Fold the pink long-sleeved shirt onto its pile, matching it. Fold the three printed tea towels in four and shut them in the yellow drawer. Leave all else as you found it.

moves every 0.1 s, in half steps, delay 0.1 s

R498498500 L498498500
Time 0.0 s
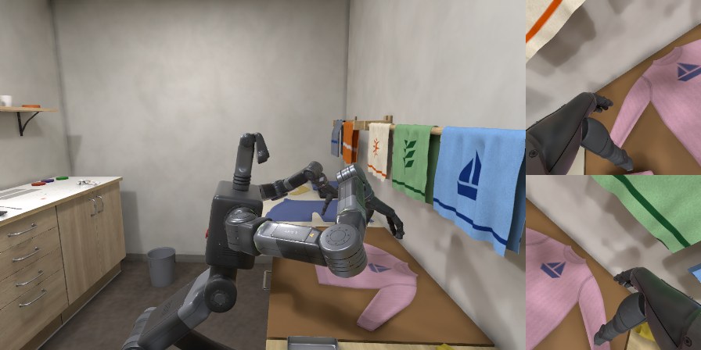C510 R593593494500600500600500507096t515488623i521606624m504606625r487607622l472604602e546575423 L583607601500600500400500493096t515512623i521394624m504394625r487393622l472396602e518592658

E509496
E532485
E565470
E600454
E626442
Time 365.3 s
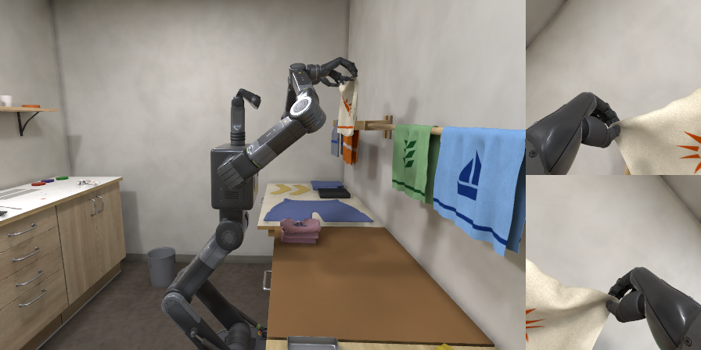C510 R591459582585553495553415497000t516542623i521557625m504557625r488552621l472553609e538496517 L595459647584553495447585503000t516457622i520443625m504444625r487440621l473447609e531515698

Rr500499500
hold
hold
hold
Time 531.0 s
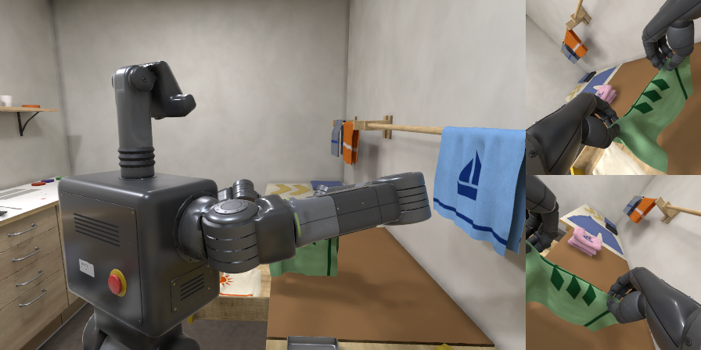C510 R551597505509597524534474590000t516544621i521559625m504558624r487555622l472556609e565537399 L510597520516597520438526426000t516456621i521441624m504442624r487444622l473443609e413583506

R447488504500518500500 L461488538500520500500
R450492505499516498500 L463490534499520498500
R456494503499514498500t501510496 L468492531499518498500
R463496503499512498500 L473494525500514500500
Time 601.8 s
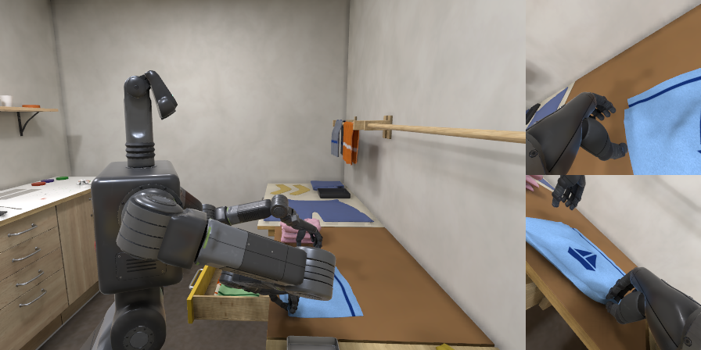C510 R518641471536593511589463526000t515540623i521554625m504553625r488547621l473550610e524578401 L545627546508600503405508469059t515490625i521415626m504416625r488415622l472413609e441595550

Lt500501500i500501500m500501500
Rt501509497i499493497m500497499r500501500l500501500 Lt500502500
Rt501504499i499497499m500499500r500505500l500504500
R497498497t500496501i500504500m500505501r500511501l499512501 Lm500499500
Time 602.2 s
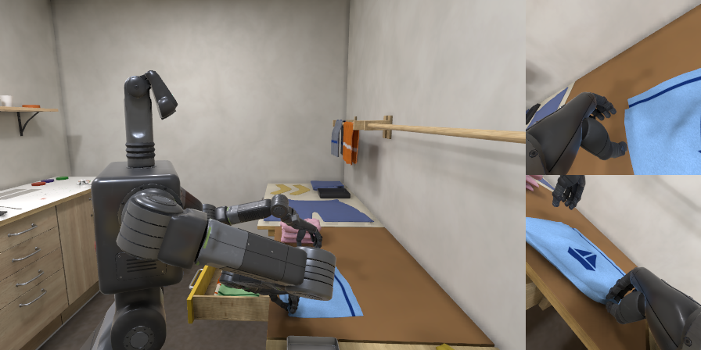C510 R518641471536593511589463526000t515540623i521554625m504553625r488548621l473551610e524578401 L545627546508600503405508469057t515489625i521417626m504417625r488415622l472413609e441595550

R496498499t500494501i500505500m500506500r500511500l499510500
Rt500493502i500506500m500506500r500508500l500505499
Rt500497501i500502500m500501500r500502500l501501499
Rt500496500i500504500m500503500r500504500l501504500
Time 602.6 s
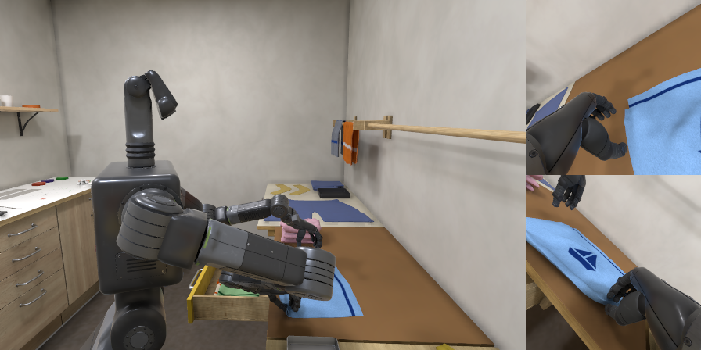C510 R518641471536593511589463526010t515534624i521559625m504560625r488559621l472560609e523578401 L545627546508600503405508469059t515490625i521417626m504416625r488415622l472413609e441595550

R497496497
Rr500503500
hold
Rt500497500i500502500m500503500r500503500l500503500
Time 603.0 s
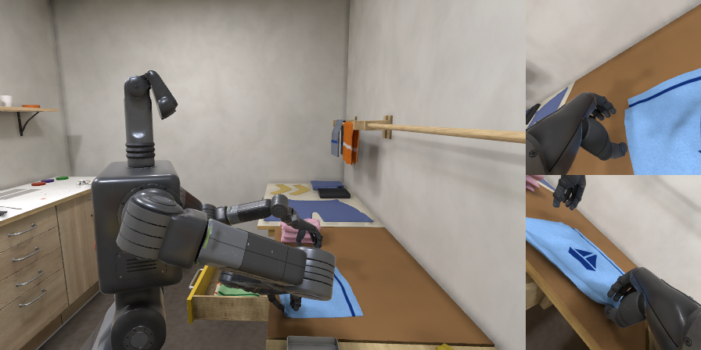C510 R518641471536593511589463526016t515531624i521562625m504562625r488562621l473564609e523578401 L545627546508600503405508469059t515490625i521417626m504416625r488415622l472413609e441595550

Ri500502500
hold
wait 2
R494486498499500502500t500499500i500501500m500501500r500501500l500501500 L500494487
R490472499498500506500t500498500i500503500m500503500r500503500l500503500e507482504 L501492477r500501500l500501500
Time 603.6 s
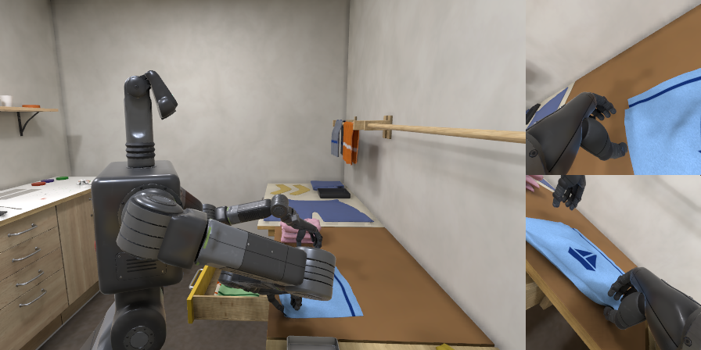C510 R518641471536593511589463526020t515529624i521564625m504565625r488565621l473567609e523578401 L545627546508600503405508469059t515490625i521417626m504416625r488415622l472413609e441595550

R487458500496500511500e510472501 L503488465t500496500i500502500m500501500e510500495
R487452500495498513500t500497500i500503500m500503500r500503500l500503500e512468496 L504486457t500499500i500501500r500502500l500501500e513500492
R497452497495496513500e513468486 L505484449t500496500i500502500r500501500l500501500e517502489
R506456494497492509500t500498500i500502500e517466476 L506484439t500500499i500501500m500501500r500502500l500501500
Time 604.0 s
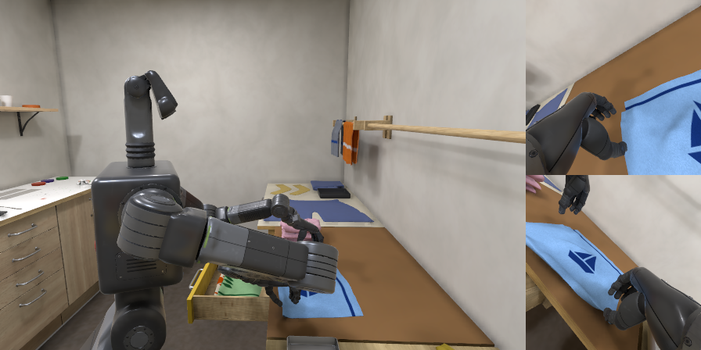C510 R516634471530595509591469527025t515527624i521567625m504568625r487568621l473570609e525574401 L546626541508600503405508469056t515488625i521418626m504417625r488416622l473414609e443595549

R523460487498488506500e519460462 L507482435t500496500i500502500r500501500l500501500
R536462481499486504500t500498500m500501500r500501500l500501500e521452446 L509482429t500501500i500501500m500502500r500502500l500501500
R554462472499484504500i500501500e520444429 L509482431t500501500r500501500l500501500
R564464467499484504500i500502500m500502500r500502500l500502500 L507484429t500501500i500501500m500502500r500501500l500502500
